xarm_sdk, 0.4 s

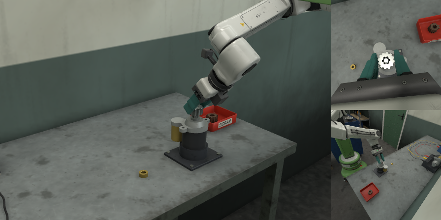R 785 135 162, 64 5 -77, 8 -100 0, 40. Camera -6 840 606, 73 -55 -40, -60 -80 2
arm.set_servo_cartesian([784.8, 135.3, 161.6, -179.9, -39.7, 4.5])
arm.set_gripper_position(358)

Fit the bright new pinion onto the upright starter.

arm.set_servo_cartesian([784.9, 135.4, 148.4, -179.8, -39.7, 4.4])
arm.set_gripper_position(5)
